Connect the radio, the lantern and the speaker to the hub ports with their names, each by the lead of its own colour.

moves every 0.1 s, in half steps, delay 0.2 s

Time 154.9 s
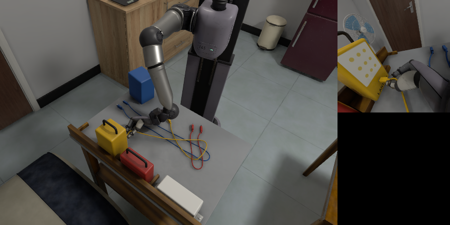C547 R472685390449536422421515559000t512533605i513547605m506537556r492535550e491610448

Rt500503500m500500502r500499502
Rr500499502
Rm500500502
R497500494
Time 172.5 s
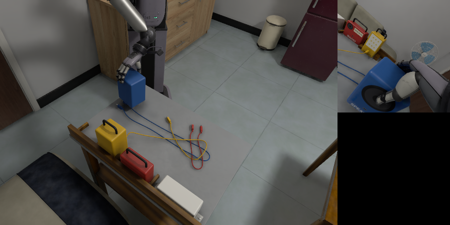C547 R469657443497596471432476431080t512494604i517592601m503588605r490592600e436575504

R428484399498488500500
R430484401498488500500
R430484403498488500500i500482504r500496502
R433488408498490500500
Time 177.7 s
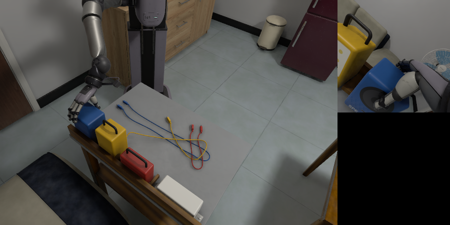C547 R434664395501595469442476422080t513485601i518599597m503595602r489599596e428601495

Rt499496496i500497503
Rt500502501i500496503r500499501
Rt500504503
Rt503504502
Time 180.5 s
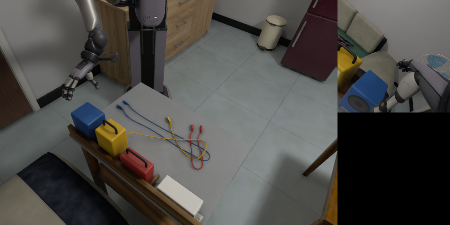C547 R434641400501595470442476422080t513479597i518600598m503600599r489601596e422586502

hold
hold
R500500502
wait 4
Rt500501501i501498501m500499500r500499501
Rt500504503i501495504m501497502r500484503
Rt500507504i502491506m502493504r501448494
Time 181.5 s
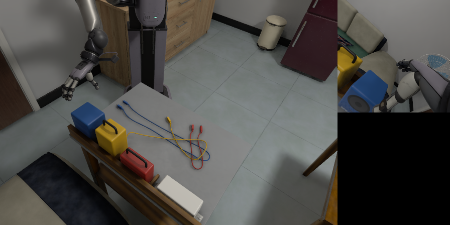C547 R434641400501595470442476422080t513479597i518600598m503600599r489601596e422586502

Rt500509504i502490505m502491505r502438470
Rt500507503i501493503m501493504r502458460
Rt500504502r502485468
hold
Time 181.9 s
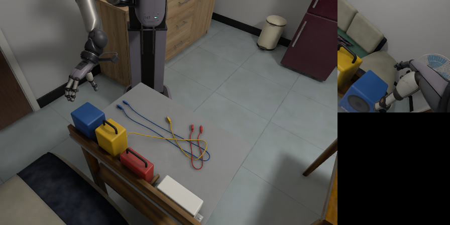C547 R434641400501595470442476422080t513487602i520590604m505592604r490540579e422586502

Rr500499495
Rr500500498
hold
Rr500500499 B503504495
B509513484
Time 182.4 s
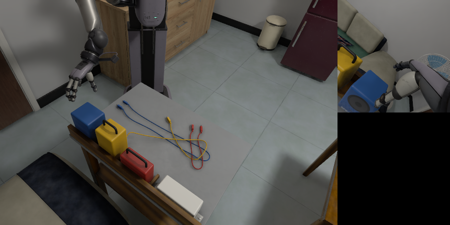C547 R434641400501595470442476422080t513489603i520589604m505590605r492534556e422586502

B518523471
B525532460
B531539450
B536545441
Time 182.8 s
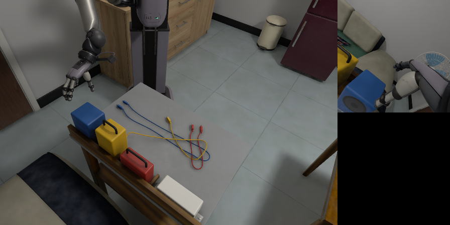C547 R431641400500595469438476425080t513489603i520589604m505590605r492534556e424586501

B541549435
B543551432
B544552431
B543551432
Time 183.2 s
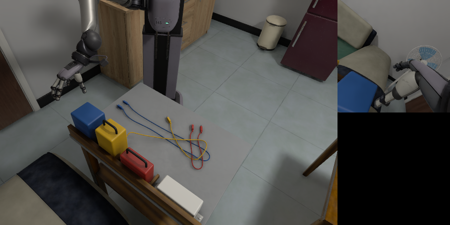C547 R421640399495595470427476436080t513489603i520589604m505590605r492534556e431586500

R500498500 B540549436
B535544442
B530537451
B524529461
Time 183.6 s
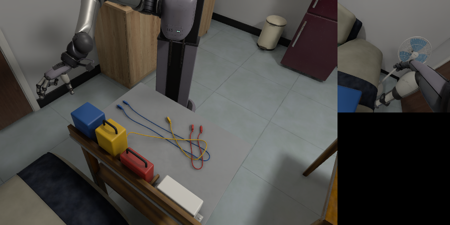C547 R410641398489595472416476451080t513489603i520589604m505590605r492534556e438586497

B516520473
B508511486
hold
hold
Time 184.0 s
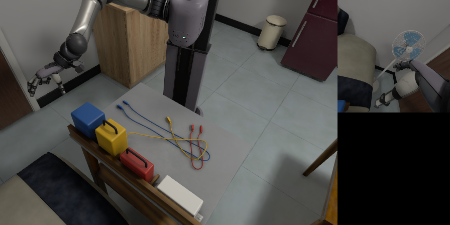C547 R402641399486595473411476462080t513489603i520589604m505590605r492534556e442586494

hold
hold
hold
hold
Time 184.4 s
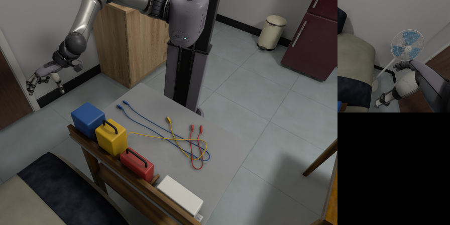C547 R401641400486595473411476462080t513489603i520589604m505590605r492534556e442586494

hold
hold
hold
hold
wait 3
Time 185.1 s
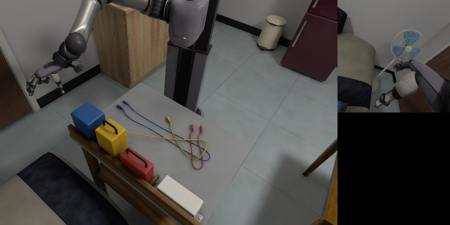C547 R402641400486595473411476462080t513489603i520589604m505590605r492534556e443586494

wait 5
R531506517500518498500t500508501i500494501m500496500
R563516534502536498500t500516501i500485501m500488500
R598526552502558498500t500515501i500486501m500488500
R617530563504572497500t500512500i500488500m500488500
R626536569503580495500t500513500i500489500m500488500
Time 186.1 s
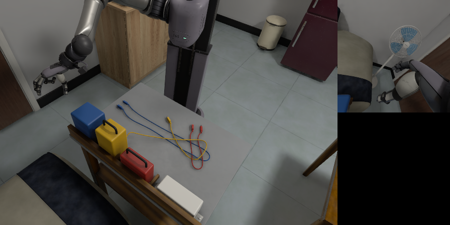C547 R407643403484596475406477473066t513501605i520578605m505582605r492534556e444584493

R626538571503584495500t500514500i500489500m500488500
R622540570501586496500t500513500i500488500m500488500
R617540567501586494500t500510500i500488500m500488500
R610538562501586494500t500510500i500487500m500488500
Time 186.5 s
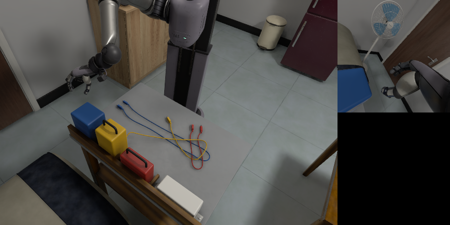C547 R427649415477596485404480517036t513517605i520564606m505567605r492534556e452580487

R604540559501586494500t500509500i500494500m500488500
R593540555501586494500t500503500i500494500m500495500
R584540550499584494500t500503500m500495500
R573540544497584494500t501508497i499494498m500496498r500500499e521536472
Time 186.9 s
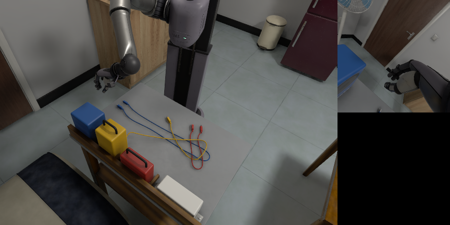C547 R445656425476597496423483561011t513528605i520551606m505552606r492534556e460584480

R566540541497586494500t500502500i500499500m500497500r500499500e520532476
R555540537495586495500i500501500r500499500e511530482
R548538532495586495500r500500501
R537538528495584497500
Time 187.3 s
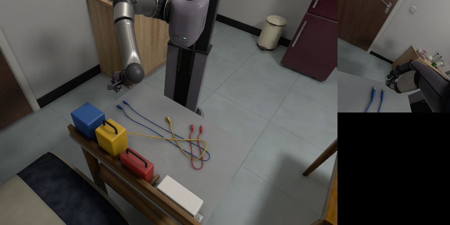C547 R457663433479598506460486591003t513532604i520547605m505548605r492533555e464590474

R531538527495584497500
R525540524496584499500
R518540521494582499500
R513542518494578499500
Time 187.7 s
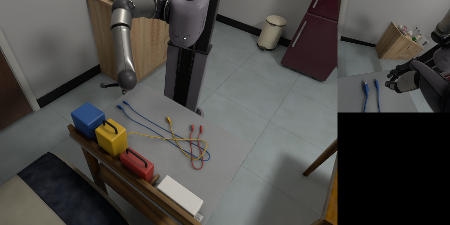C547 R463669438485598512508489599005t513530605i520548605m505548605r492534556e463595473

R511544514494570499500e451530521
R508546511496552501500e458536517
R505544507498534500500e470538511
R505532505e487524504
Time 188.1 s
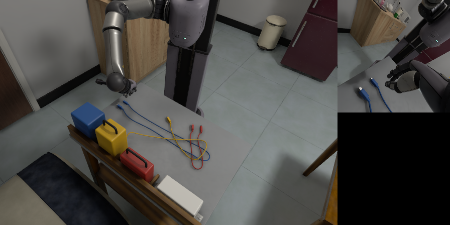C547 R466677441491599514550492586005t513530605i520548605m505548605r492534556e456600476

Rr500500499e492514503
hold
hold
hold
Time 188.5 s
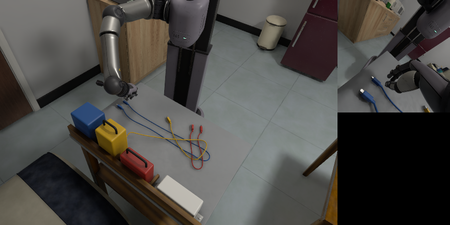C547 R466682441493599514559493580005t513530605i520548605m505548605r492534556e452604478

Rt499494500
R502498500t499487500
hold
hold
hold
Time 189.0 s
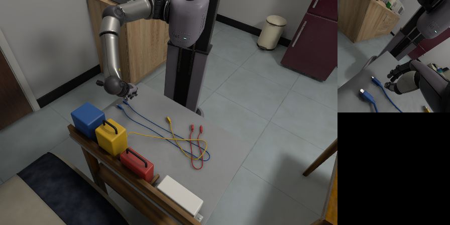C547 R466682441493599514559493581011t512525605i520548605m505548605r492534555e451605478

hold
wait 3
R497506507500502500500
R494516511
R491524516
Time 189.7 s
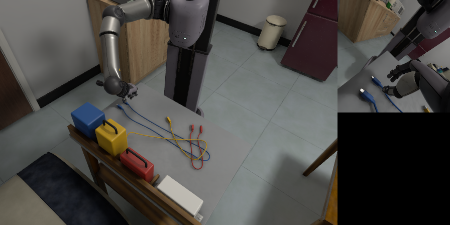C547 R466682441493599514559493581018t512517605i520548605m505548605r492534555e452605478

R492530514500502500500
R495530509
R498530502
R498522498
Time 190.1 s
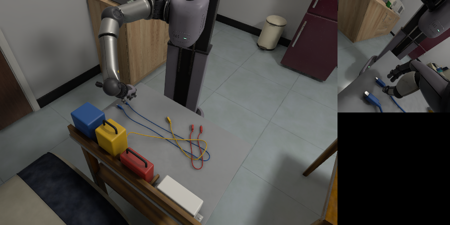C547 R465686443493599514560493580018t512517605i520548605m505548605r492534555e450606478

R497514496
R499506496
hold
hold
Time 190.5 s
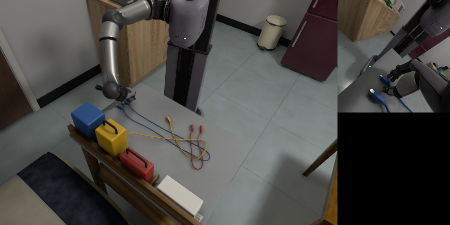C547 R464690443493599514560493580018t512517605i520548605m505548605r492534555e451609478

hold
Rt501511500
Rt503523497
Rt503522497
hold
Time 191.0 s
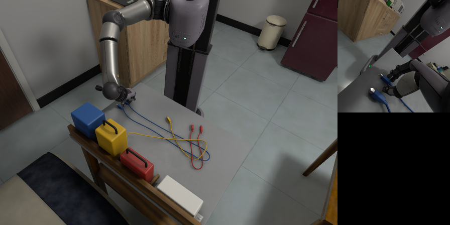C547 R464691443493599514560493580016t512519605i520548605m505548605r492534555e451610477

Rt502516494
Rt502519492i500497499m500498499
Ri499495499
Rt501514494i499492498m500495498
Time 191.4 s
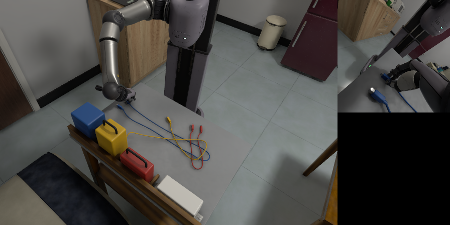C547 R464690443493599514560493580003t514535604i520552606m505550606r492534555e451610477

Rt501511495
Rt501509496i498490497m500493497
hold
hold
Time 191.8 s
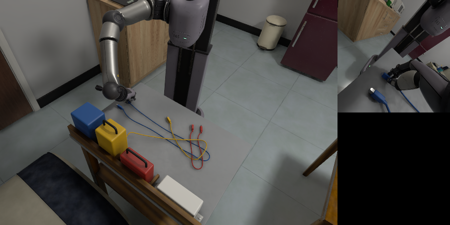C547 R464690443493599514560493580002t514540603i521555607m505553607r492534555e451610478

hold
hold
R500500502
hold
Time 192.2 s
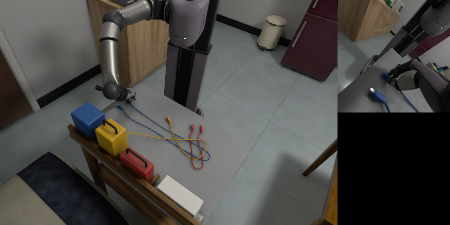C547 R464690443493599514560493580002t514539603i521554607m506552607r492534555e451610478

hold
R500492500
R500480500
R500462500
R502448502t501507497
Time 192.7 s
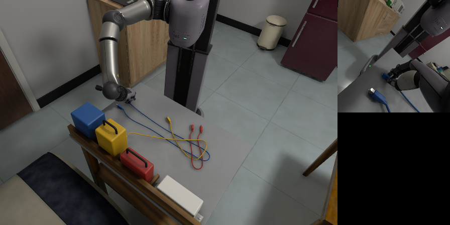C547 R464690443493599514560493580002t514539603i521554607m506552607r492534555e451610478

R502442502t501506497
R502444502
R502460502
hold
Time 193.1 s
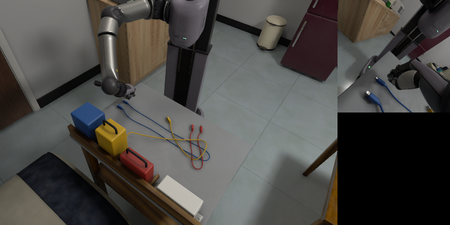C547 R464683443493599514560493580000t515544601i520550605m505547605r492534555e450605479

hold
hold
hold
hold
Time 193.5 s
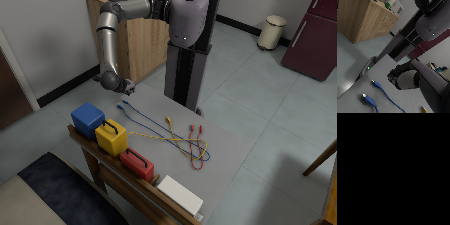C547 R464678443493599514560493580000t515544601i520550606m505547605r492534555e449602480

Rt500498500
hold
hold
hold
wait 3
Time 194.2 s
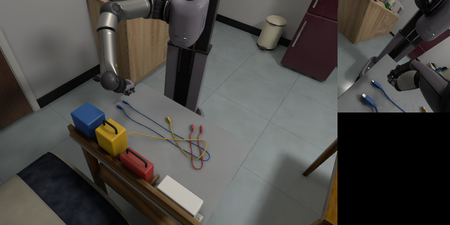C547 R464678443493599514560493580000t514541601i520548605m505546604r492534555e449602480

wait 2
R508506497t498483503i500506500m500508501
R513514494
R516520489
R516522489
R513514492
hold
